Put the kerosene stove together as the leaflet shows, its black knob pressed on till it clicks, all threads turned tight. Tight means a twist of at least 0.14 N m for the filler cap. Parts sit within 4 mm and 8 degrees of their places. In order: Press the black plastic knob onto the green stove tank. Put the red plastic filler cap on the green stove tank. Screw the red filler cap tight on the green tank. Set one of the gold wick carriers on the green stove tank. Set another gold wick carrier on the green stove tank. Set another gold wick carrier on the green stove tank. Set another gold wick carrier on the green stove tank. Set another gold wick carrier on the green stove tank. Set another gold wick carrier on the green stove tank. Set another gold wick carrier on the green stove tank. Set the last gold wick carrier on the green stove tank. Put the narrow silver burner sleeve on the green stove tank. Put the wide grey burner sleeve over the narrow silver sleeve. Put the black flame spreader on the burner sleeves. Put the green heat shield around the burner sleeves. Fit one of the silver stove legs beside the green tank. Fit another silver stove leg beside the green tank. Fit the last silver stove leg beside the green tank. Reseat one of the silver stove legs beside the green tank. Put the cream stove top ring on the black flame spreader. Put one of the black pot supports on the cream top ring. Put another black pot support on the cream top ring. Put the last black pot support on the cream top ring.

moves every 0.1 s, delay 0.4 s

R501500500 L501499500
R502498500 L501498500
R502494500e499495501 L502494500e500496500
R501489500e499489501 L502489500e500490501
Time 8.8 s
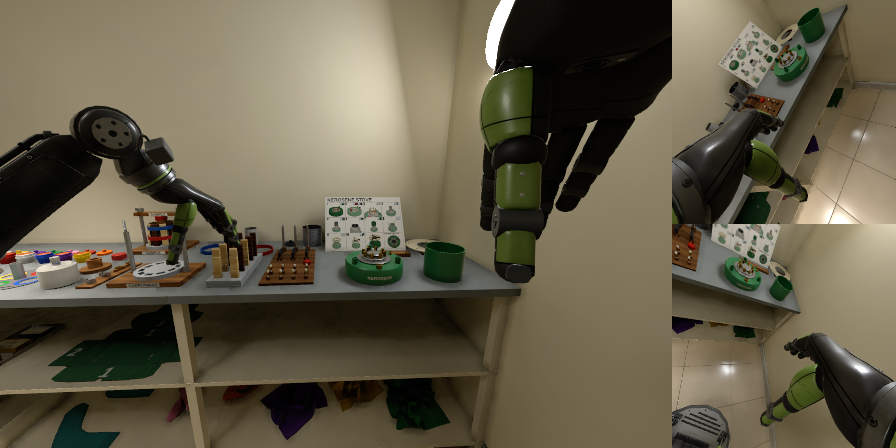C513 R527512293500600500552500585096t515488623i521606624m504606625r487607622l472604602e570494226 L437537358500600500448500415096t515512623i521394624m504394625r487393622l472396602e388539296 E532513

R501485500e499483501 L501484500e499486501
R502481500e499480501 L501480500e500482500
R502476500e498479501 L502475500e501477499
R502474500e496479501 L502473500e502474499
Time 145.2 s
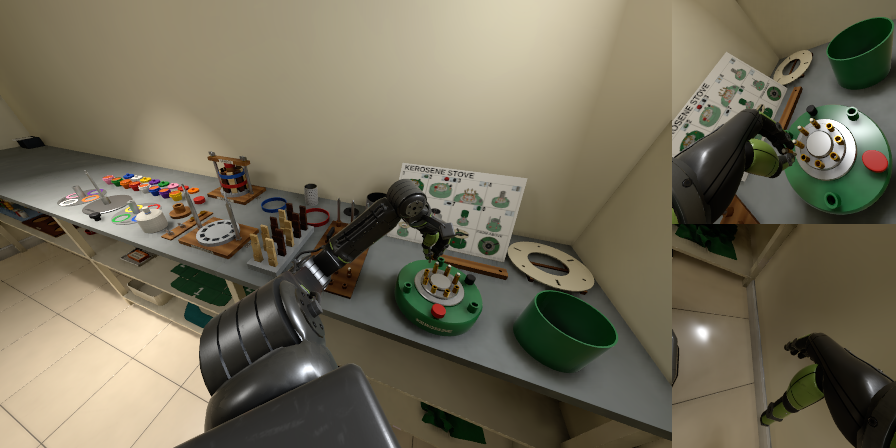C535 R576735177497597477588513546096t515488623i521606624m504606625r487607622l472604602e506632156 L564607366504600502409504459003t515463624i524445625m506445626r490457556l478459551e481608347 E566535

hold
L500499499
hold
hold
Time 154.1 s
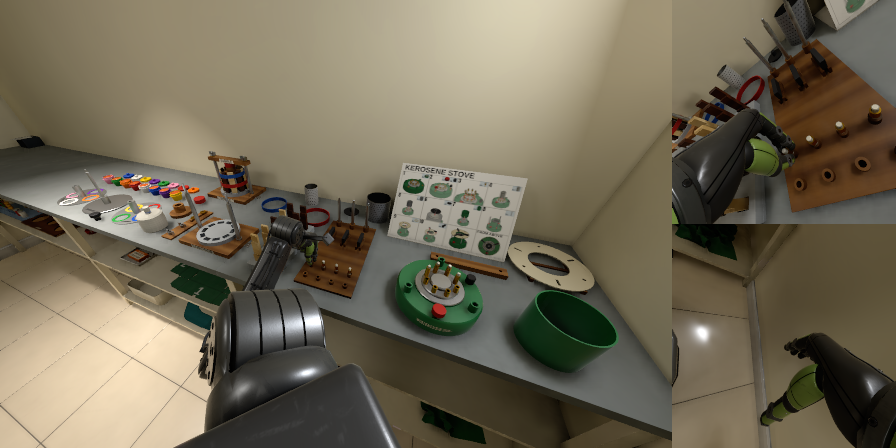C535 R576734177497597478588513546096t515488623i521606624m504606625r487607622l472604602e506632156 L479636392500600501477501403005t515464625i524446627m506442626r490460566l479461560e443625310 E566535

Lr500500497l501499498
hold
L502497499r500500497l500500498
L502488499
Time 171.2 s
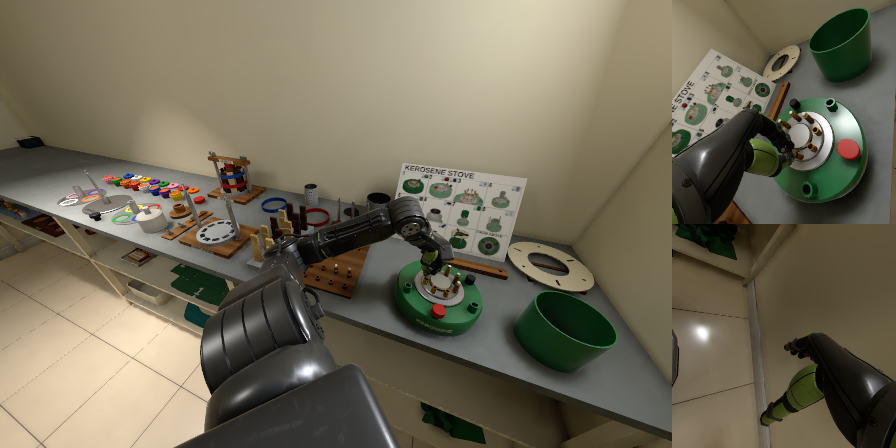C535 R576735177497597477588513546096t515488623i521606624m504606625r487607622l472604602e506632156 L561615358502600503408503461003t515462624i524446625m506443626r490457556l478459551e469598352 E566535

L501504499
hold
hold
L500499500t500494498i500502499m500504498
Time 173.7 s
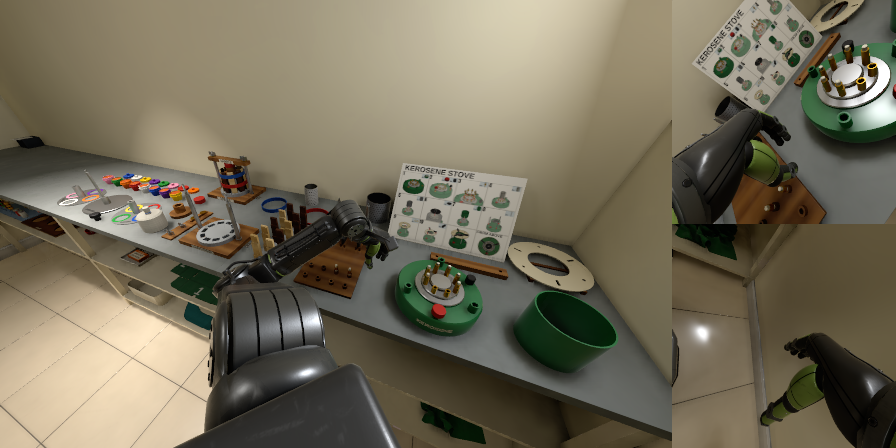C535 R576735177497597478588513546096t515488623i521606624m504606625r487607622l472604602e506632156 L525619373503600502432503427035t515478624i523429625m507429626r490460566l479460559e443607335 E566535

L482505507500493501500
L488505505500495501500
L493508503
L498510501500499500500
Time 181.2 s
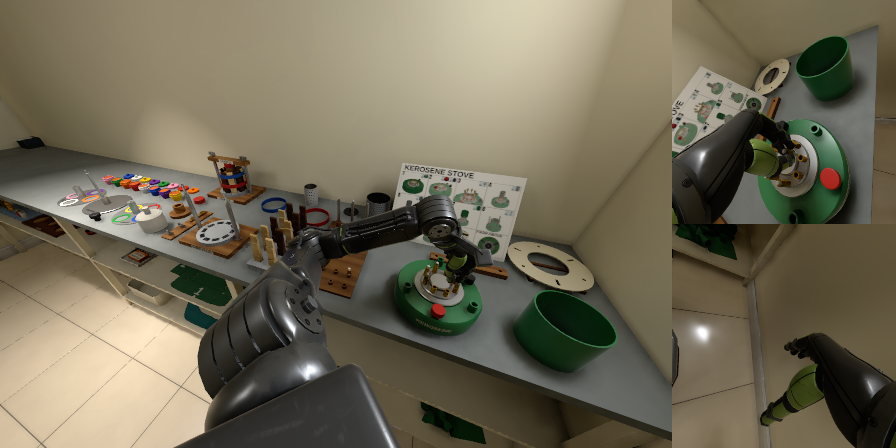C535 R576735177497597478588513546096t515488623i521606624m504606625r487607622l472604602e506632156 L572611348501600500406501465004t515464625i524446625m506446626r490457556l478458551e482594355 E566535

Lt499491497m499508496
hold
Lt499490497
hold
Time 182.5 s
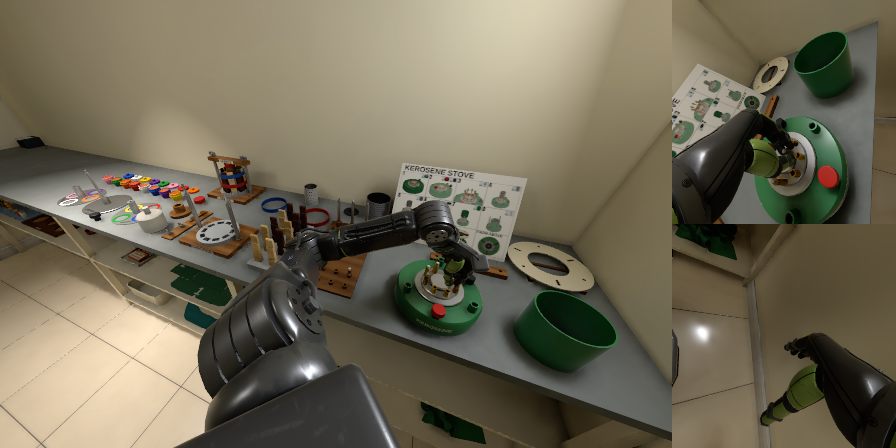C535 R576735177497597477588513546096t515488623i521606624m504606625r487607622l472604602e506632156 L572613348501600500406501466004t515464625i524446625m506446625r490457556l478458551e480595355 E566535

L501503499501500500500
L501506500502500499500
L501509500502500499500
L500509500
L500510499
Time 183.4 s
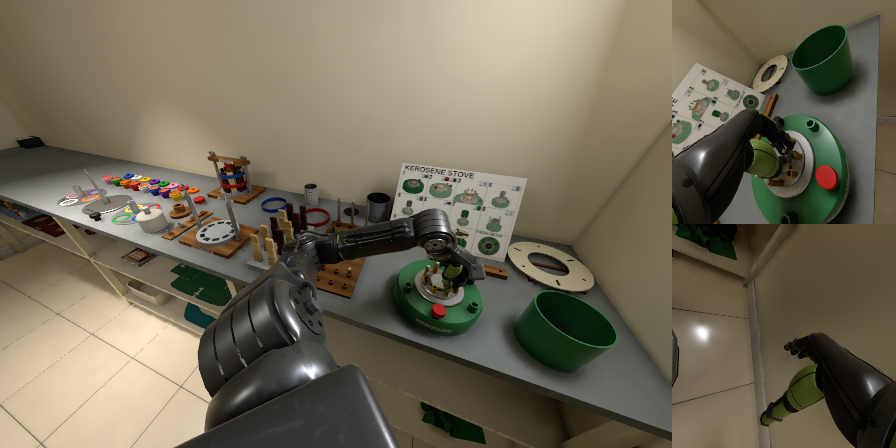C535 R576735177497597478588513546096t515488623i521606624m504606625r487607622l472604602e506632156 L572617348502600502406502466003t515464624i524446625m506446625r490457556l478458551e479596354 E566535

hold
hold
L500499500t499495499i500501500m500504498
Lt500499500i500501500m500501500
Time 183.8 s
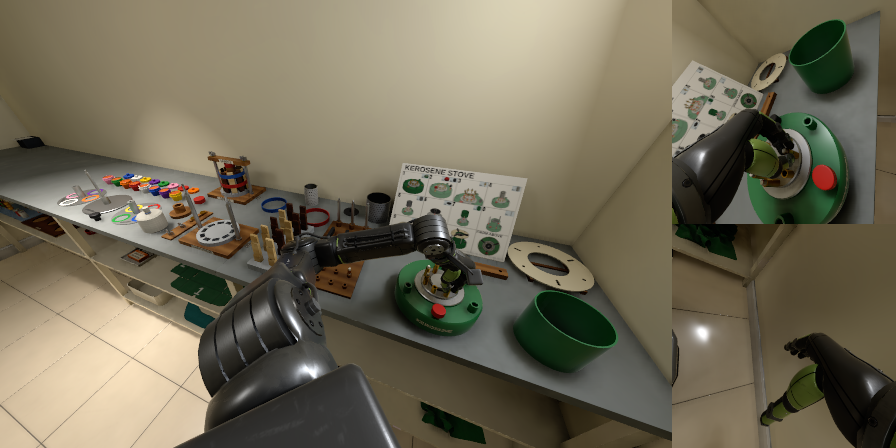C535 R576735177497597478588513546096t515488623i521606624m504606625r487607622l472604602e506632156 L572620348502600502406503466003t515464624i524446625m506446625r490457556l478458551e478598353 E566535

L500498500t500502500i500498500m500498500
L500498499t500504500i500495500m500496500
L500498499t500510500i500488500m500487500r500501502l500501501
L500496499t500514499i500485500m500483499r500503503l501503503
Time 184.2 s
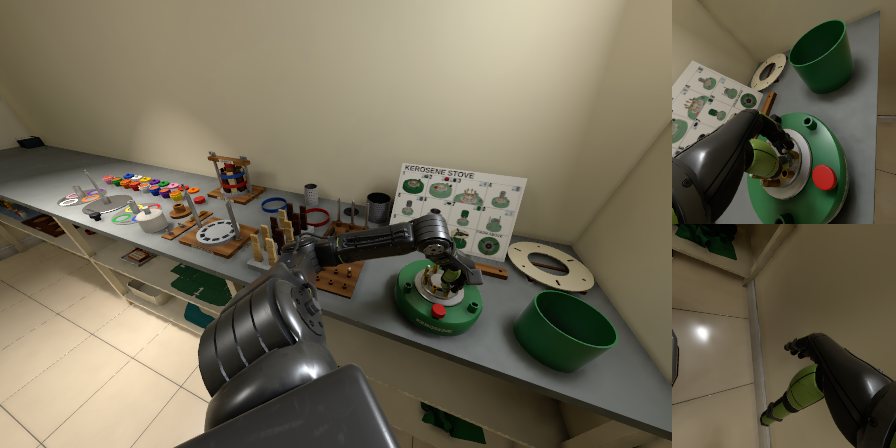C535 R576735177497597478588513546096t515488623i521606624m504606625r487607622l472604602e506632156 L572620348502600502406502466004t515464624i524445625m506446625r490457556l478458551e478598353 E566535

L500487499t500509500i500489500m500483500r500502506l501502505
L500478499m500486500r500501504l500501503
L497474500500499500500m500497500l500500502
L493475502500498500500m500503500r500500502l500500502
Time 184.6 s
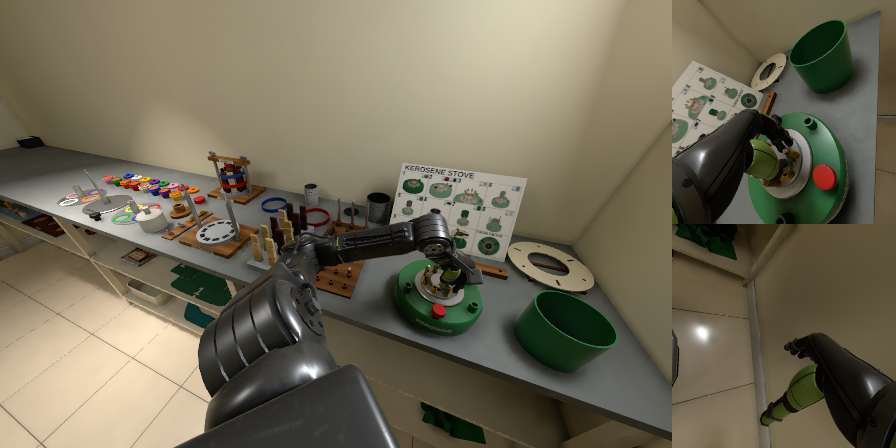C535 R576735177497597478588513546096t515488623i521606624m504606625r487607622l472604602e506632156 L572620348502600503406502465019t515472625i524437625m506439625r490458557l478459551e478597353 E566535

L486483506500497500500t500499500
L479491510500495500500r500500502
L467496517500491500500r500500502l501500502
L460497521499489500500m500501501r500500502
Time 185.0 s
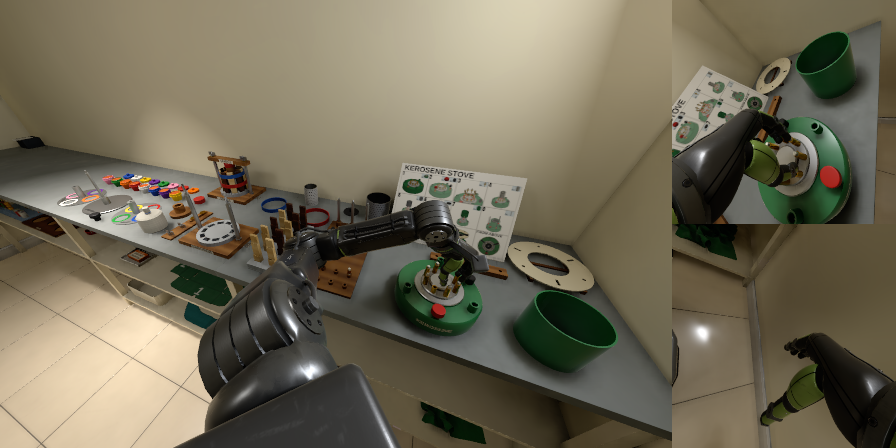C535 R576735177497597478588513546096t515488623i521606624m504606625r487607622l472604602e506632156 L571611348502600503407503465037t515478625i524429625m506425625r490460561l478461556e480595355 E566535

L464497518500490501500r500500502e453460503
L472498513500493501500l500500501e466475498
L476498511500494500500e478505491
L476500511499493500500e486529486
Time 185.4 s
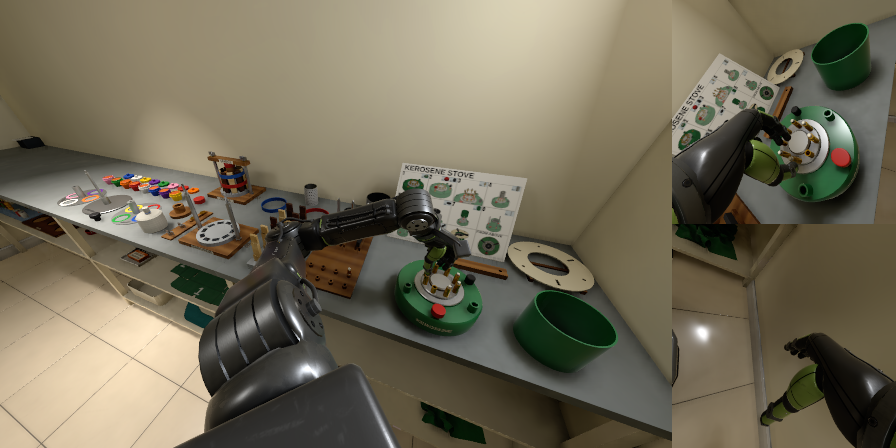C535 R576735177497597478588513546096t515488623i521606624m504606625r487607622l472604602e506632156 L560607354502600503411503455034t515477625i524429625m506428625r490460564l479461558e470589357 E566535

L469501515499491501500e487539481
L456501523500488501500
L446503527500486501500
L445507526499486501500
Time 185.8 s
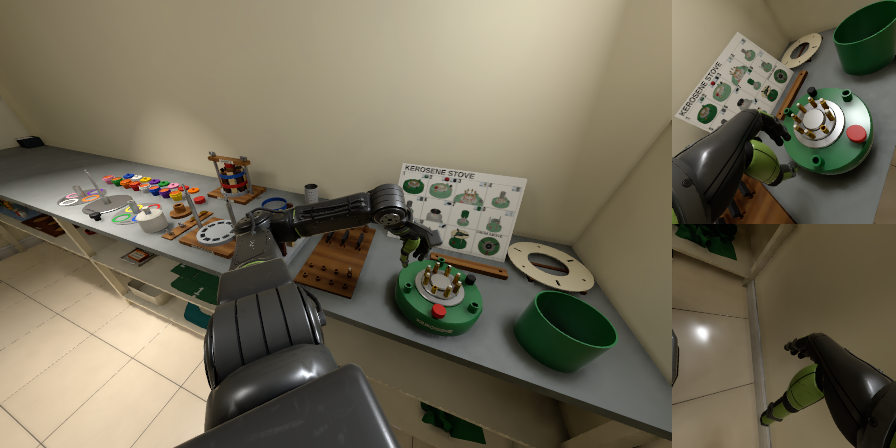C535 R576735177497597478588513546096t515488623i521606624m504606625r487607622l472604602e506632156 L547606361502600502416503445034t515477625i524429625m506429626r490460566l479461559e455581356 E566535

L452510522499488501500
L462514519500490501500
L474517513500493501500
L485520508500495501500
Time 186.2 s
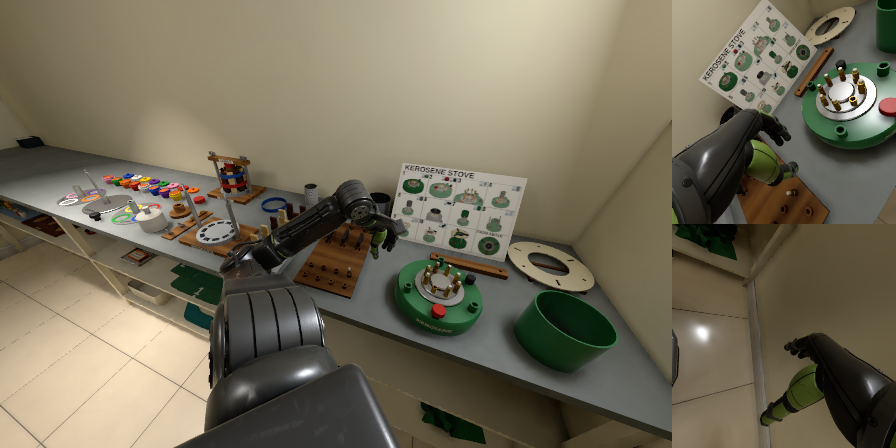C535 R576735177497597478588513546096t515488623i521606624m504606625r487607622l472604602e506632156 L528607371502600501428502431034t515477625i524429625m506429626r490460566l479461559e447598344 E566535

L493523504501497501500
L496526502
L497526501500499500500
L499523501
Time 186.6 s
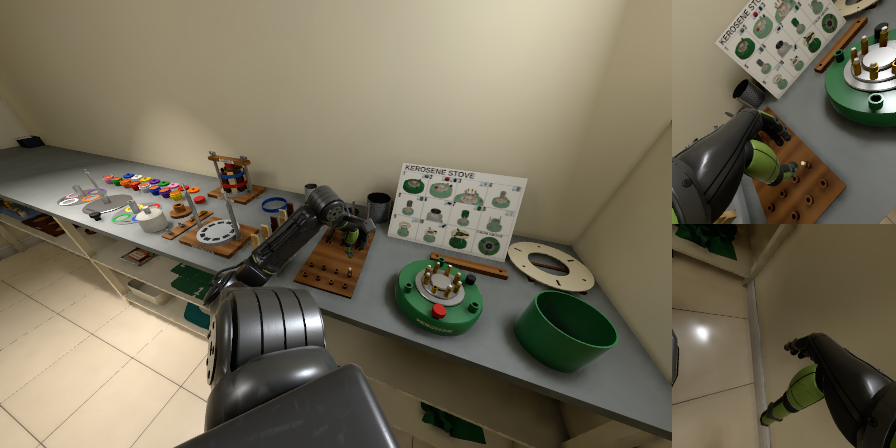C535 R576735177498597478588513546096t515488623i521606624m504606625r487607622l472604602e506632156 L513614379501600501438501422034t515477625i524429625m506429626r490460566l479461559e441607333 E566535

L500517500
L501509499
hold
L501500500
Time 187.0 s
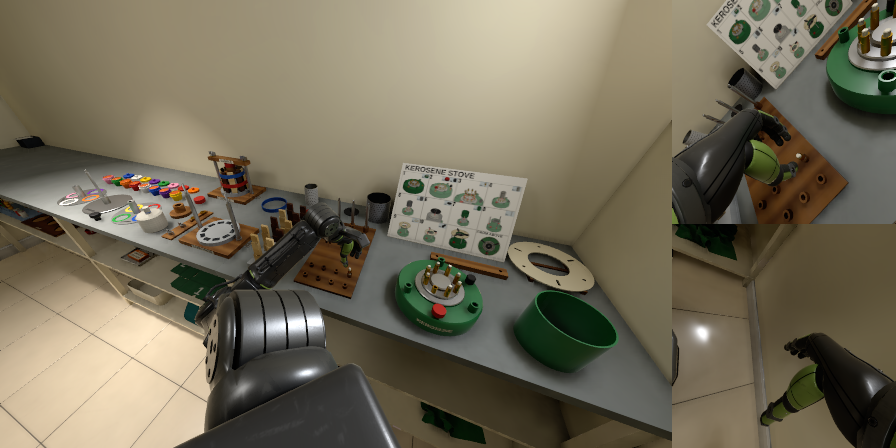C535 R576735177497597478588513546096t515488623i521606624m504606625r487607622l472604602e506632156 L511625380501600501439501421034t515477625i524429625m506429626r490460566l479461559e438612326 E566535

hold
hold
hold
hold
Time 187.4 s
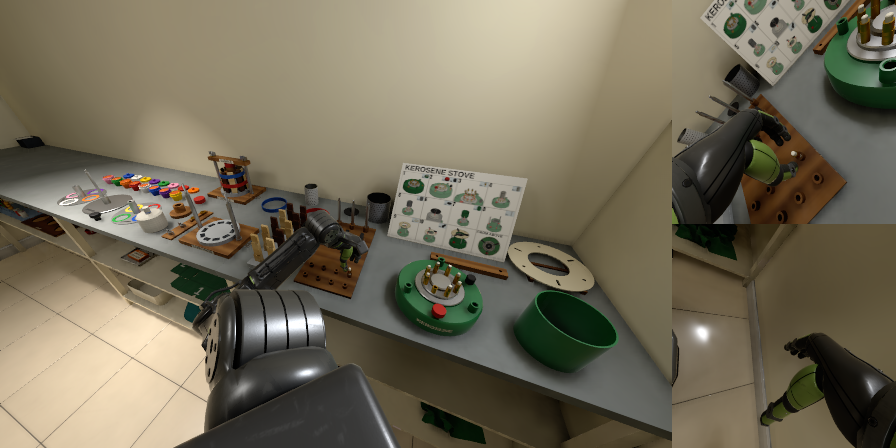C535 R576735177497597478588513546096t515488623i521606624m504606625r487607622l472604602e506632156 L510629380501600501439502421034t515477625i524429625m506429626r490460566l479461559e438614323 E566535

hold
L502499499
hold
L502499500
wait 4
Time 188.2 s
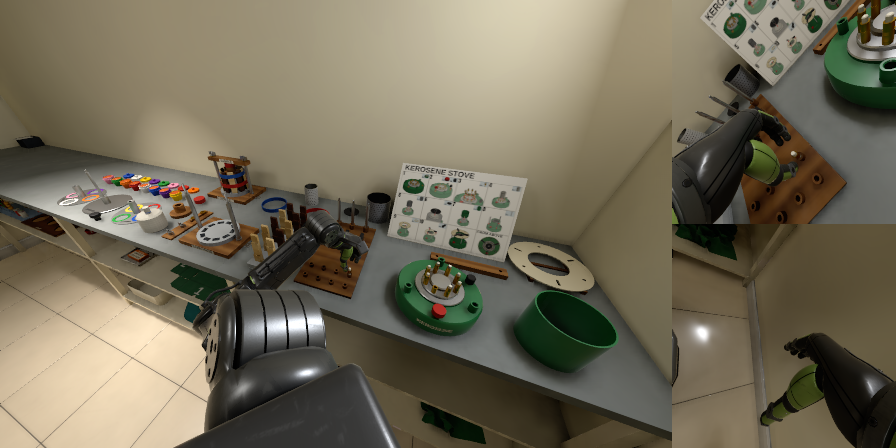C535 R576735177497597478588513546096t515488623i521606624m504606625r487607622l472604602e506632156 L511629380501600501439502421034t515477625i524429625m506429626r490460566l479461559e438614323 E566535

hold
L501506499t500498499m500502499
L501513499499499501500t500493499i500502500m500504499r500500499l500500499
L501516499t500499500i500500501m500501500r500500501l501500500
L501514500t500496500i500502500m500502500r500500499
L501509499t499500500i500504500r500500501l500500501
L501503499t500497499i500503499m500502499r499500500
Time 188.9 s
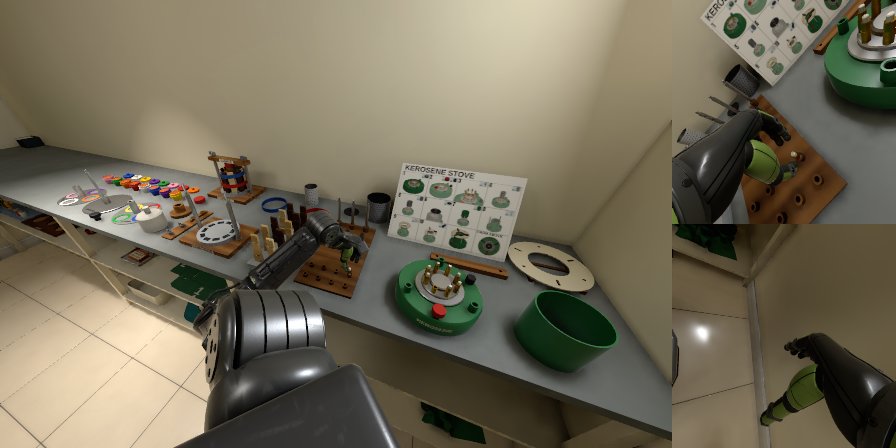C535 R576735177497597478588513546096t515488623i521606624m504606625r487607622l472604602e506632156 L511630380501600501439502421033t515477624i524429625m506429625r490460566l479461559e438614323 E566535

Lt500501500i500501500m501500500r500500501
Lt500497500i500501500m500502500r500500499l500500499
Lt500498501i500504501m500503501r501500500l501500500
Li500505500m500504500r500499500
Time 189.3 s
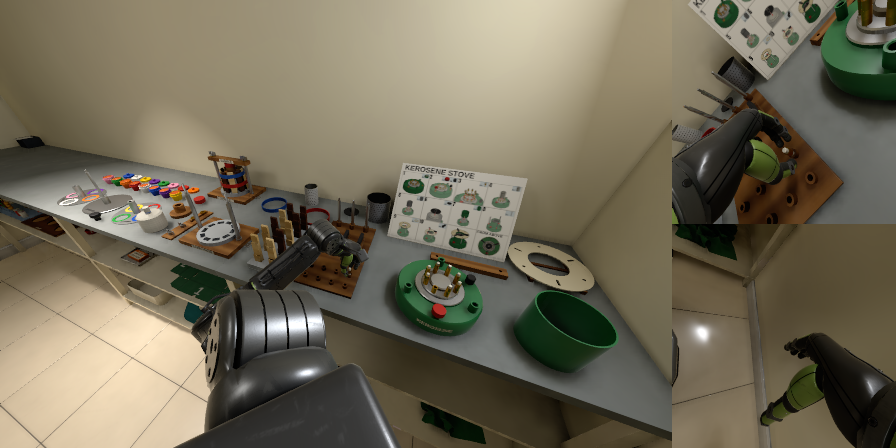C535 R576735177497597478588513546096t515488623i521606624m504606625r487607622l472604602e506632156 L511636380500600500440500420026t515473624i524431625m506432625r490460566l479461559e438616320 E566535

Lt500497500i500506500m500505500r500500501
Lt500496500i500507500m500505500
Lt500496500m500505500
Lt500496500i500506500m500505500
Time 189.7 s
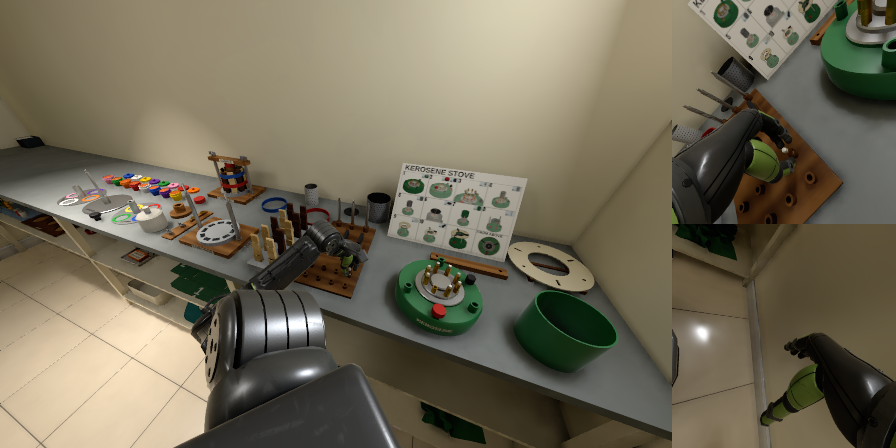C535 R576735177497597478588513546096t515488623i521606624m504606625r487607622l472604602e506632156 L511636380500600500440500420021t515470624i524435626m506435625r490460566l479461559e438616320 E566535

Lt500496500i500507499m500505500
Lt500496500i500507499m500505500
Lt500499500i500502500m500501500
Lt500495498i499502499m500502498r500500499l500500499
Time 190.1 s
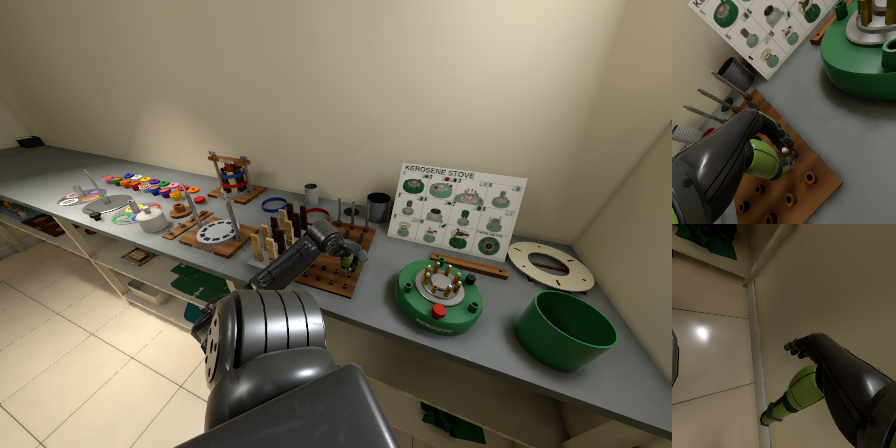C535 R576735177497597478588513546096t515488623i521606624m504606625r487607622l472604602e506632156 L511636380500600500440500420010t515466624i524442626m506441625r490460566l479461560e438616320 E566535

Lt501490496i498503498m500503497r500500497l500500498
Lt501488496i498505498m500505497l500500497
Lr500500497
Lr500500497l501499497
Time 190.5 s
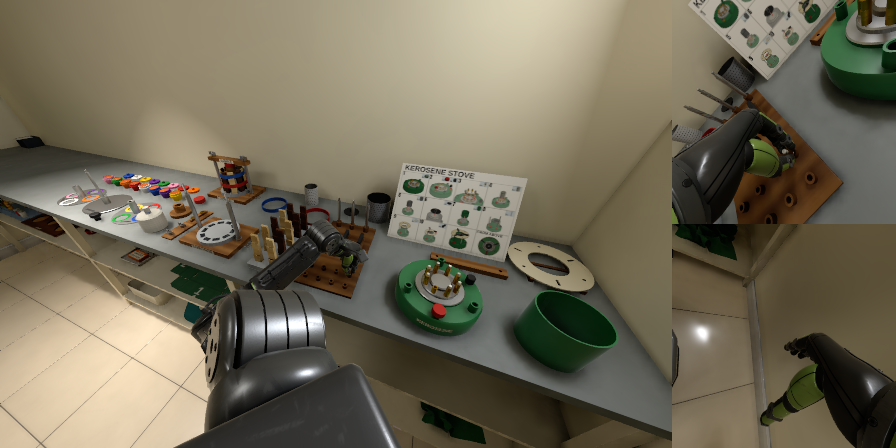C535 R576735177497597478588513546096t515488623i521606624m504606625r487607622l472604602e506632156 L511636380500600500440500420005t515465625i524447626m506444626r490460566l479461560e438616320 E566535

Li499506498m499506498r500500497
Lr500500497l501499498
Lr500500497l500500498
L501497500
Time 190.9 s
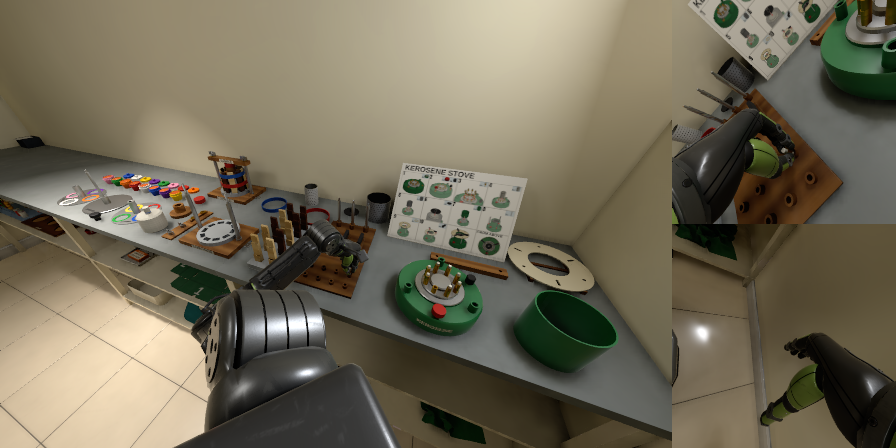C535 R576735177497597478588513546096t515488623i521606624m504606625r487607622l472604602e506632156 L511636380500600500440500420003t516463624i524446626m507444625r490460563l479461557e438616320 E566535

L501488499r500499497l500500498
L502477499501501500500
L508471496500502500500e501489517
L514469493500503500500r499499499l500499499
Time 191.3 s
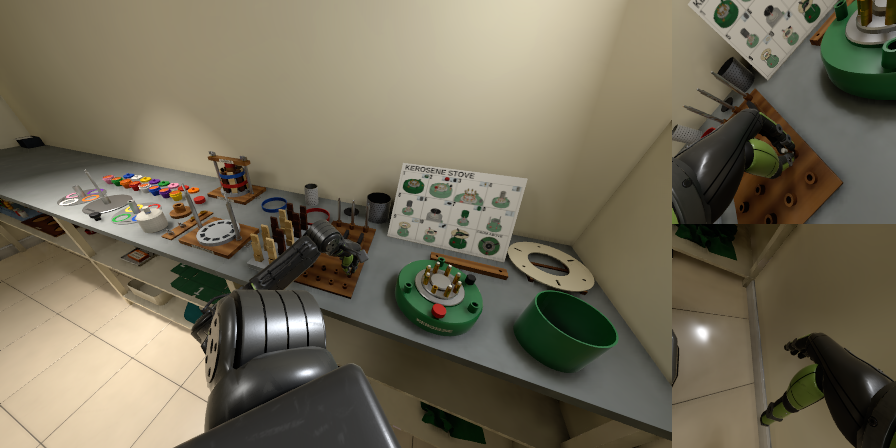C535 R576735177497597478588513546096t515488623i521606624m504606625r487607622l472604602e506632156 L511636380500600500440500420003t516463624i524447625m506444625r491460560l479460554e438616320 E566535

L522470489500506500500
L531471484500508500500
L542476479500511500500r500498499l500499499
L551479474500513500500
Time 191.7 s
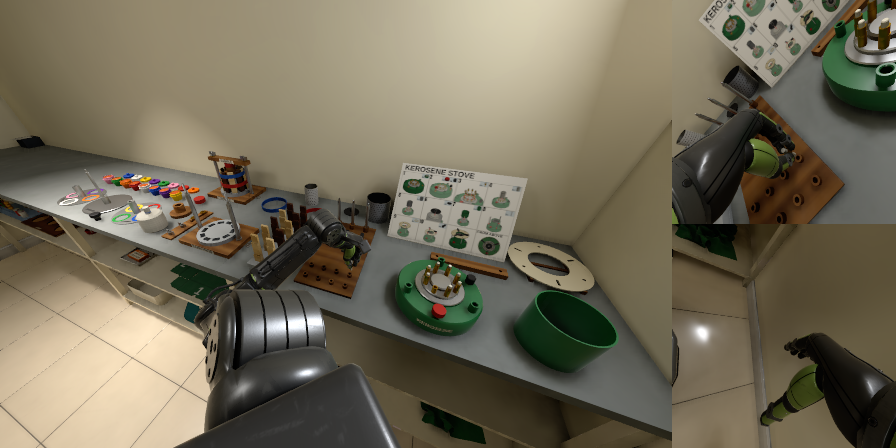C535 R576735177498597478588513546096t515488623i521606624m504606625r487607622l472604602e506632156 L512628379501600501439501421002t516463624i524447625m506444625r491459557l479460552e438613324 E566535

L556483471500514500500
L556487471500515500500
L552489473500514500500
L546489476500512499500e534480522
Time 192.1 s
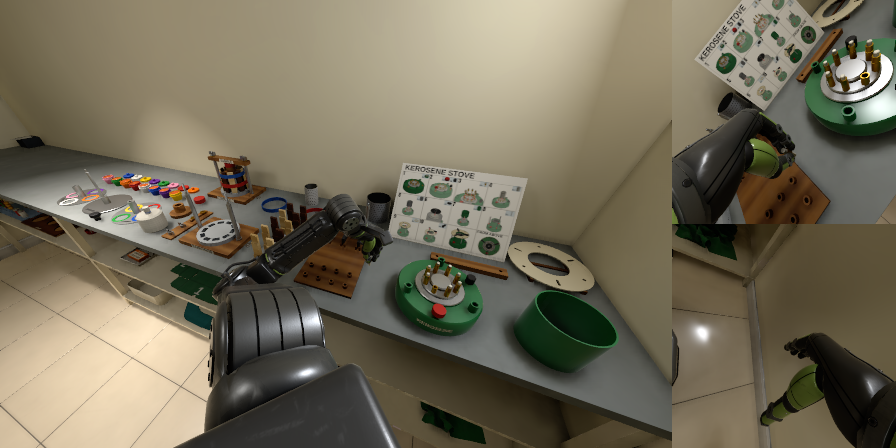C535 R576734177498597477588513546096t515488623i521606624m504606625r487607622l472604602e506632156 L527615371501600501428501431002t516463624i524447625m506444625r490457556l478458551e444607336 E566535

L539490479499510499500e537496512
L532491482499509499500
L525493486500507499500
L519496489500505499500
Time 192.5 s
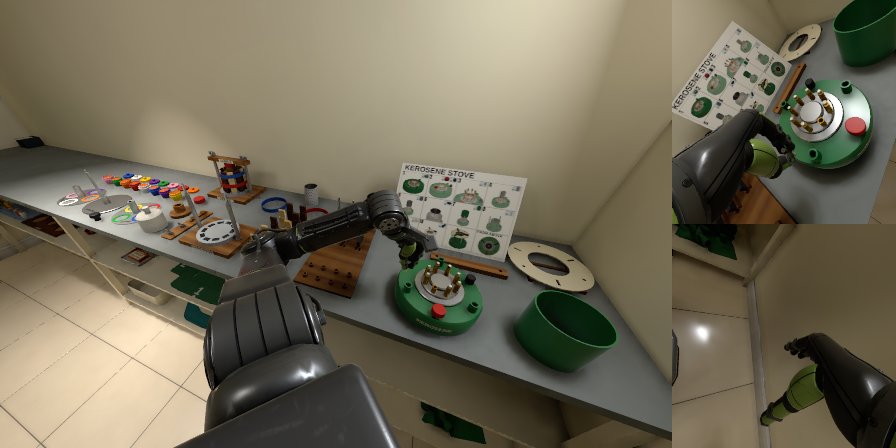C535 R576735177497597477588513546096t515488623i521606624m504606625r487607622l472604602e506632156 L549610359499600501415500447002t516463624i524447625m506444625r490457556l478458551e457593352 E566535

L513500492500503499500
L508506495500502499500
L504511497
L501514499
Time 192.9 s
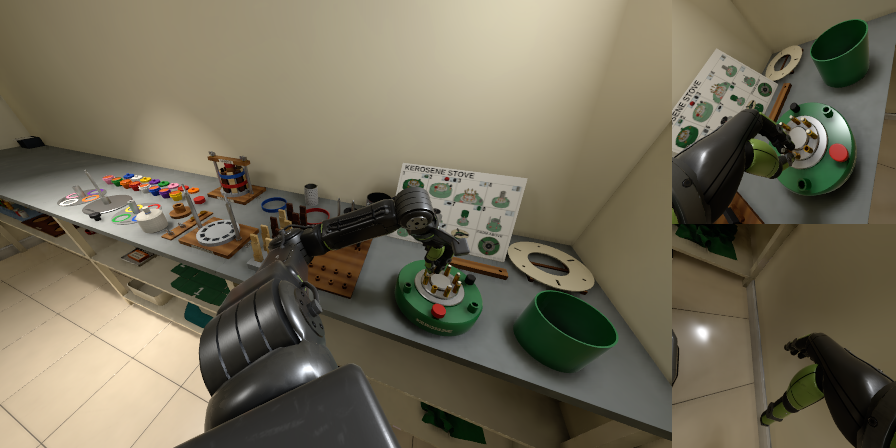C535 R576735177497597477588513546096t515488623i521606624m504606625r487607622l472604602e506632156 L560608353500600501410500456002t516463624i524447625m506444625r490457556l478458551e472593355 E566535

L500510500500500500500
L500504499
L500501499
hold
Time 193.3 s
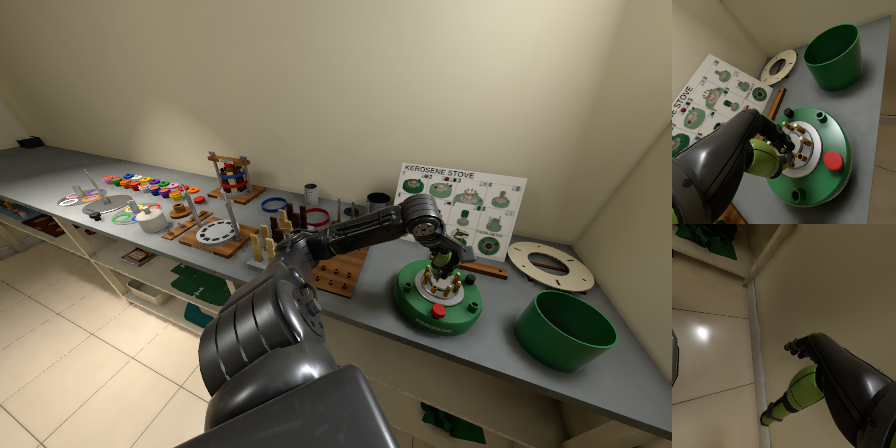C535 R576735177497597478588513546096t515488623i521606624m504606625r487607622l472604602e506632156 L565611351501600500409501460002t516463624i524447625m506444625r490457556l478458551e475595354 E566535

hold
hold
Lt500491497m500506497
hold
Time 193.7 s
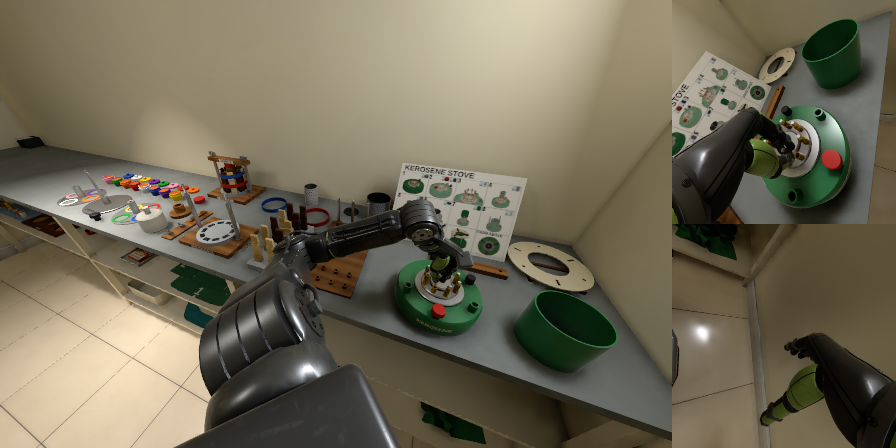C535 R576735177497597478588513546096t515488623i521606624m504606625r487607622l472604602e506632156 L564613351500600500408501460002t516463624i524447625m506444625r490457556l478458551e474597354 E566535

hold
hold
hold
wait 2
L500505499501500499500
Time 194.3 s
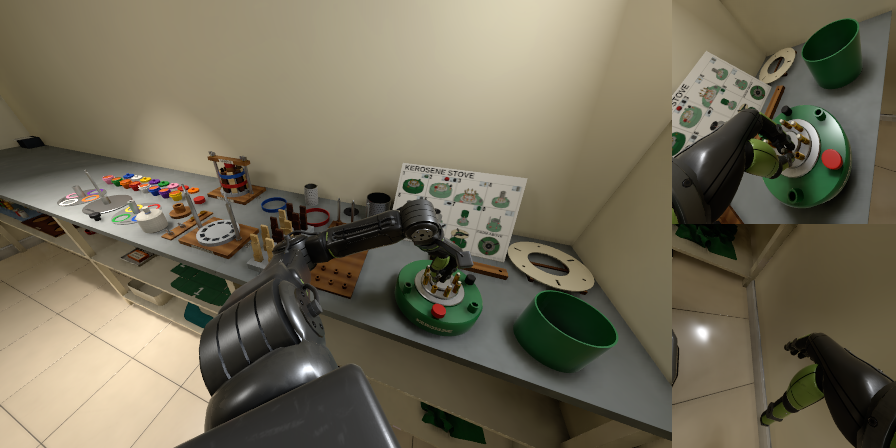C535 R576735177497597477588513546096t515488623i521606624m504606625r487607622l472604602e506632156 L564613351501600500409501460002t515463624i524448625m506444625r490457556l478458551e474596354 E566535

L500510498502500498500
L500513499
L500513499
L500510499
L500505499
hold
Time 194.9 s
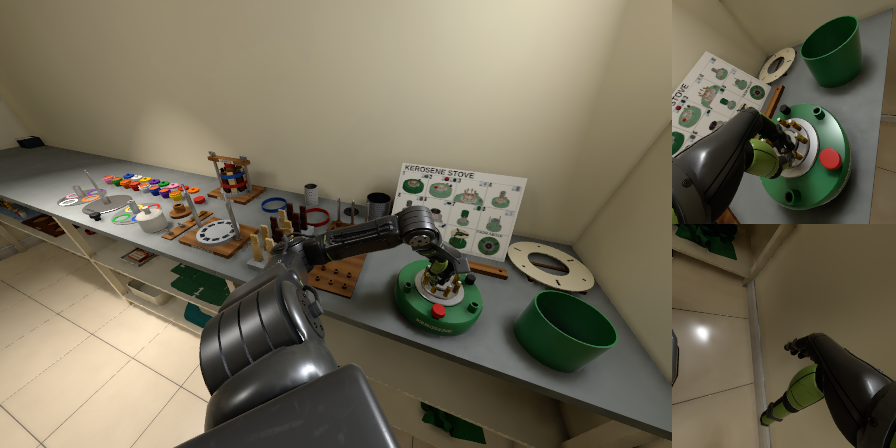C535 R576735177497597478588513546096t515488623i521606624m504606625r487607622l472604602e506632156 L564616350502600502408502460002t515463624i524448625m506444625r490457556l478458551e472597353 E566535

hold
Lt500493498i499503499m500504498
L501498500t500498499i500501499m500502499
Lt500501500i500499500m500499500
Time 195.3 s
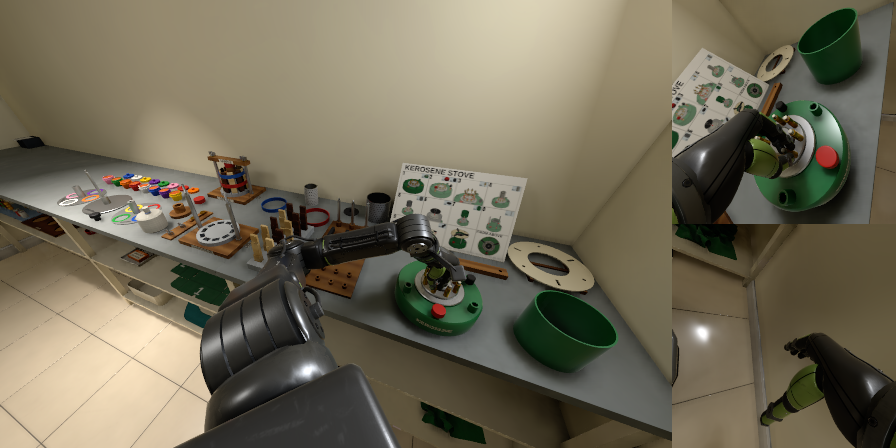C535 R576735177497597478588513546096t515488623i521606624m504606625r487607622l472604602e506632156 L564620350502600502408503460002t515463624i524448625m506444625r490457556l478458551e470599352 E566535

L500498499t500503500i500497500m500497500
Lt500505500i500495500m500495500
L500496499t500518500i500477500m500483500r500502504l500502504
L500486499t500527500i500471500m500473500l500501503
